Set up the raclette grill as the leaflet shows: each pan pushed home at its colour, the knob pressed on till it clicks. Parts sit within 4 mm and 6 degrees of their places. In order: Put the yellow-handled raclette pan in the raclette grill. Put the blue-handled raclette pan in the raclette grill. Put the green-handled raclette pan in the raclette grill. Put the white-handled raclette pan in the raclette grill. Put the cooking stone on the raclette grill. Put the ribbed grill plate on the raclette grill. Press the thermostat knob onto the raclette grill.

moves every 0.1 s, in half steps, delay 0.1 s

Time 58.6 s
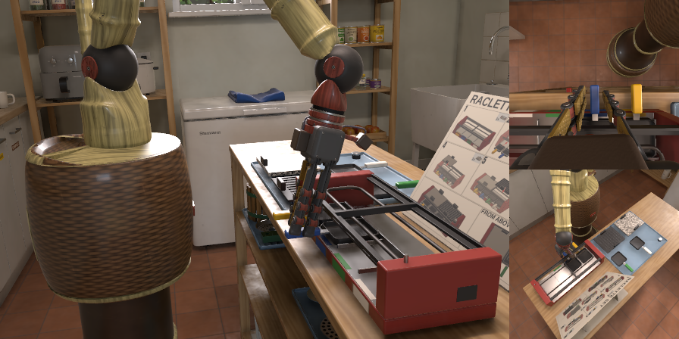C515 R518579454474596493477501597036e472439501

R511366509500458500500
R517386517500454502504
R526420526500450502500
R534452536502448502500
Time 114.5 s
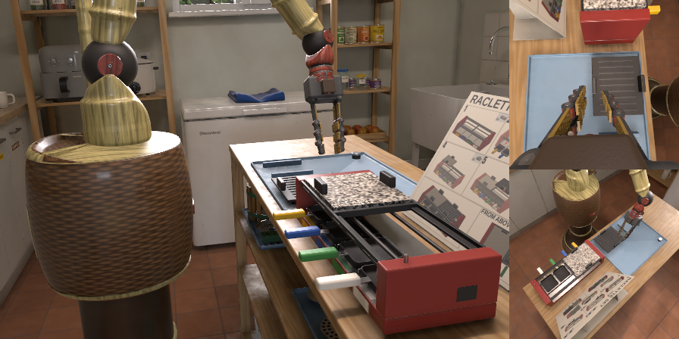C515 R547571550506593463402499481034e472431556

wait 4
R502498496
hold
R500496496
R498496496
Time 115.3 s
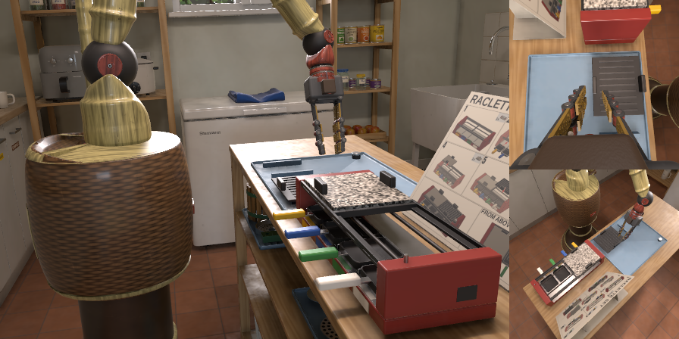C515 R547571550506593463402499481034e472431556

hold
hold
R499516490500500498500
R501538480
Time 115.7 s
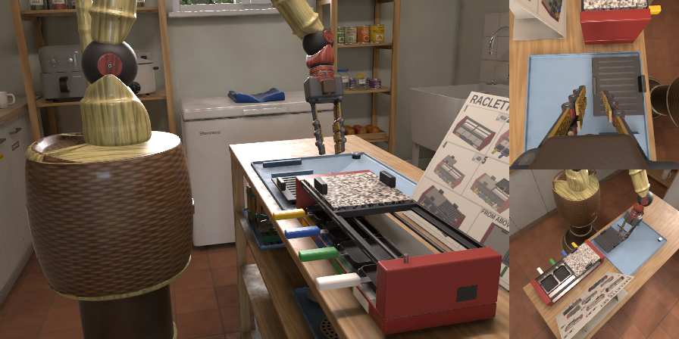C515 R547571550507593463402499481034e473431555

R502554472500502500500
R504556470
R502550476
R499540480500500498500
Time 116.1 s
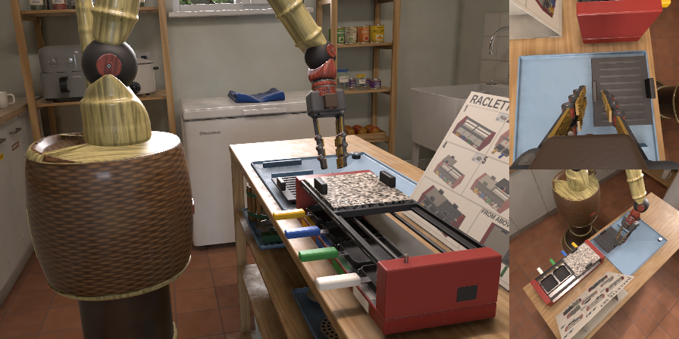C515 R548582544506593463402499482034e479438554

R499522488
hold
R498498498
R498498498502500500466
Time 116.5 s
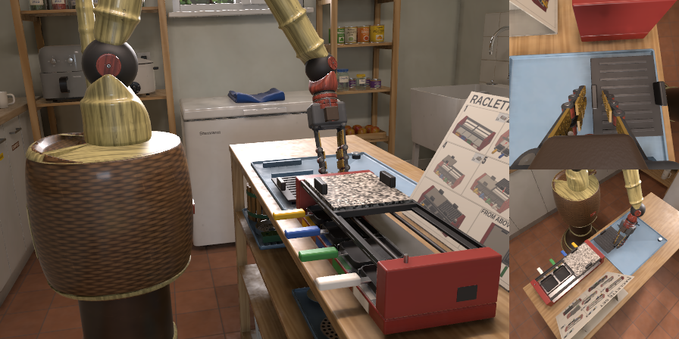C515 R548587542507593463402500482034e480439554

hold
hold
hold
hold
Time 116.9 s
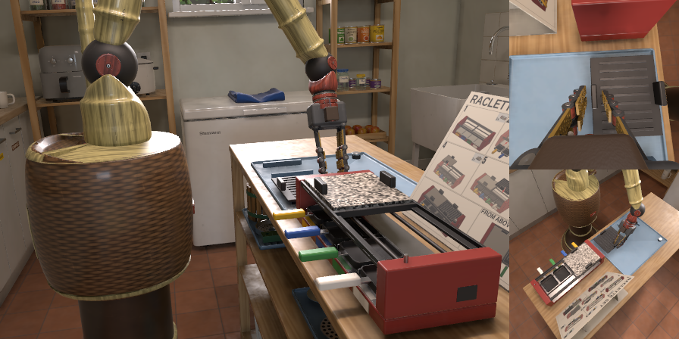C515 R548587542507593464402500482027e480439554

hold
hold
hold
hold
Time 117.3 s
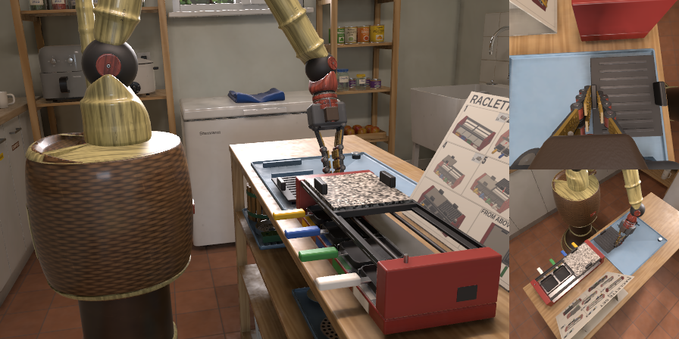C515 R548587542507593464402500482012e480439554

hold
R498462498
R498426496
R499394492
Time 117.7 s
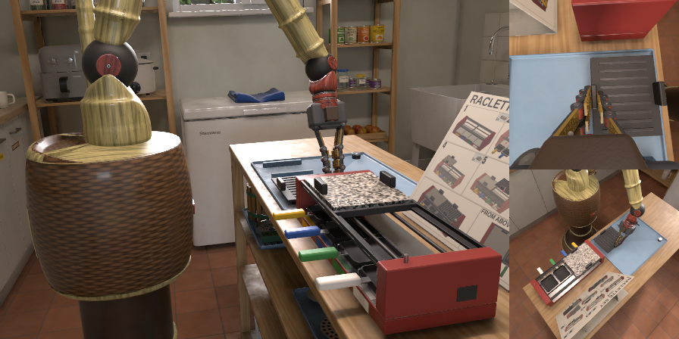C515 R548583542508593464402501482012e476435553

R499384484498500502500
R506384468
R509394449
R513412429
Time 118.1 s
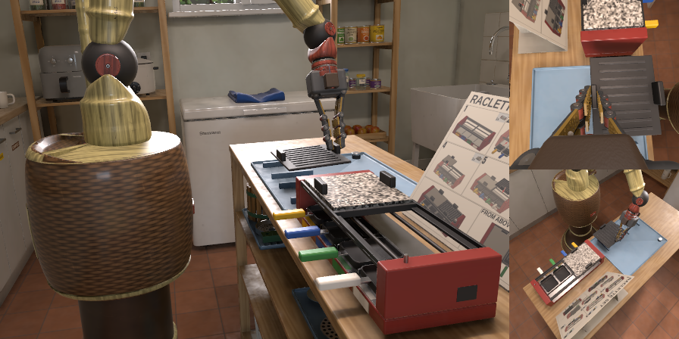C515 R549561538508593464402501481012e465424548

R514428413
R515448401
R517464393
R517482391
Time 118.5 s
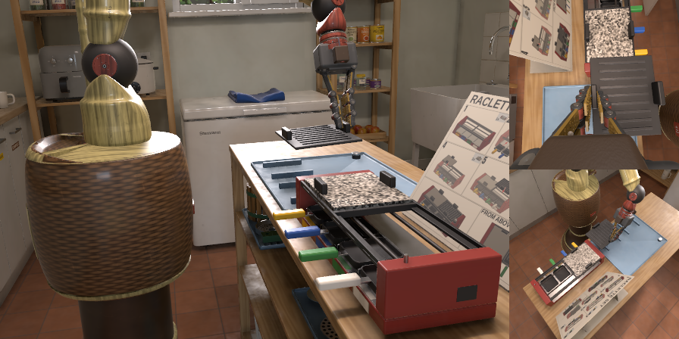C515 R551549522508593464402501481012e462421542

R517492391
R517498389
R517500389498500500500
R517502391
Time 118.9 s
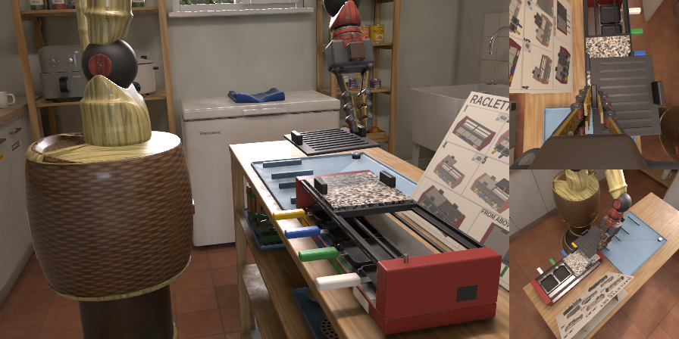C515 R555548499508593464402501481012e464422534

R517502391
R517500391
R517502393
R517502393
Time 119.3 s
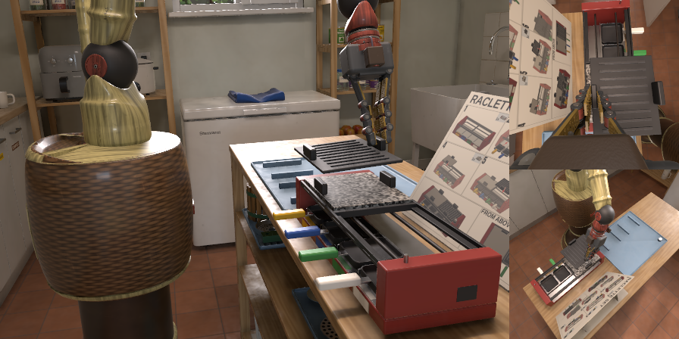C515 R559549476508593464402501481012e469425524

R517502393
R517502393
R517506393
R517510393
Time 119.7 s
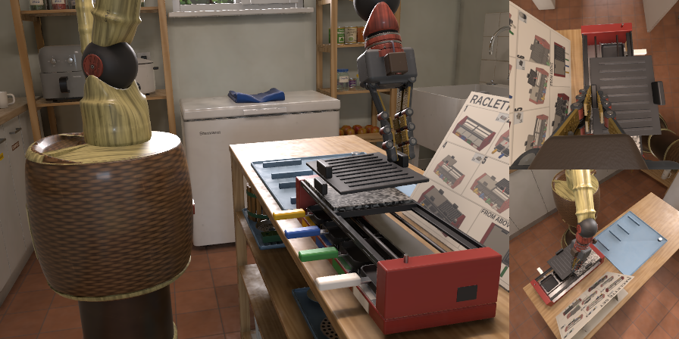C515 R563551453508593464402501481012e475431513

R515516399
R513518421
R508518445
R502514474
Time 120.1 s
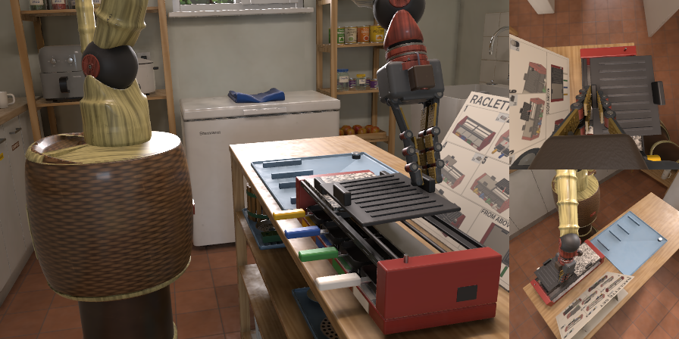C515 R567557430508593464402501481012e481440500

R499506492
hold
R498496502
hold
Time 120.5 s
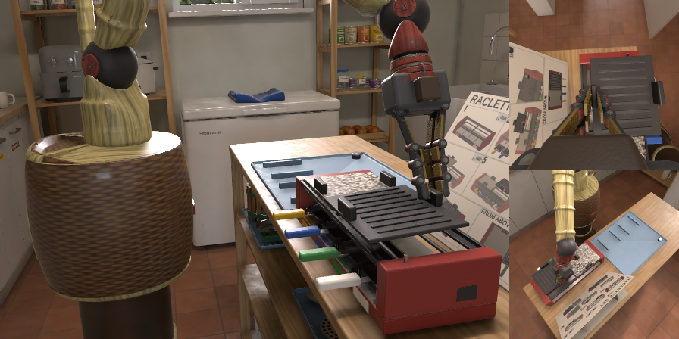C515 R567559428508593463402502481012e482441499

hold
R498492502498498504500
hold
hold
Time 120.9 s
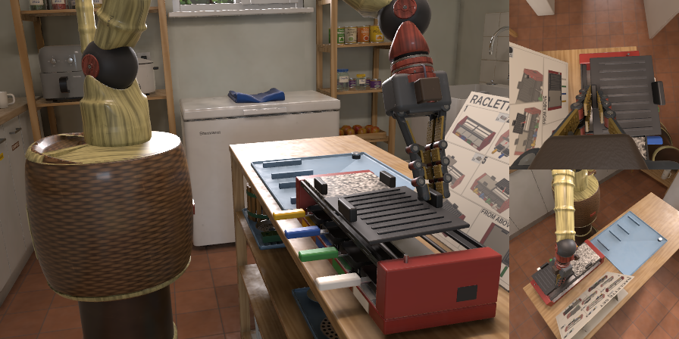C515 R567559427508593463402501481012e482442499

hold
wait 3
R496492504
hold
R496492504
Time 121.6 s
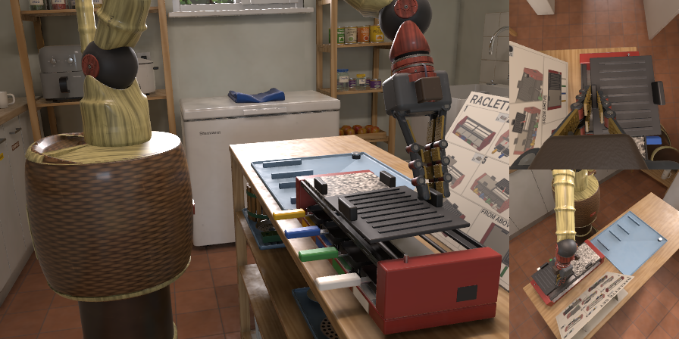C515 R567559428508593463402500480012e482442499

hold
hold
R511500507502502502500
R525508512504502502500
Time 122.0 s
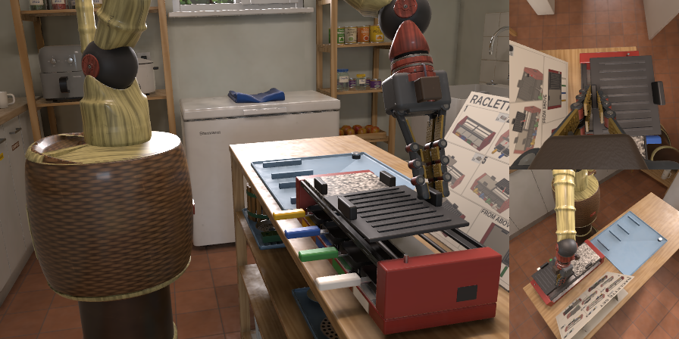C515 R568559428508593464402501481012e483442499

R531512512504502502500
R523512511504500502500
R508512505
R498512500
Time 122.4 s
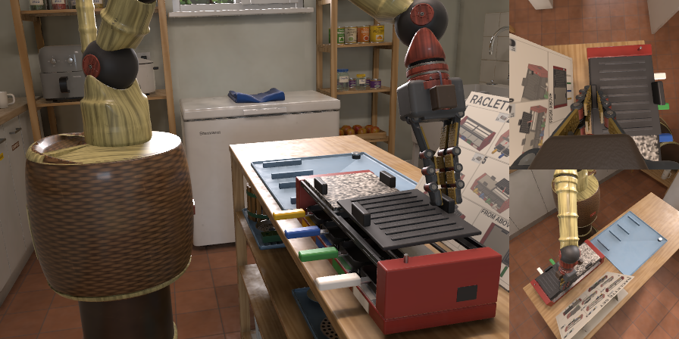C515 R573563430507594467402501482012e487446498

R492508497500500502500
R492502495
R492496495
R494496496498500502500
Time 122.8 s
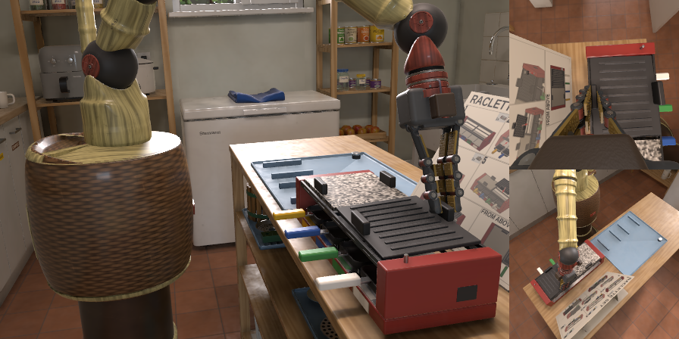C515 R572566429507594468402501482012e488448497

R496500500496500504500
R498504504492500507500
R498508506492500507500
R500508506492500507500
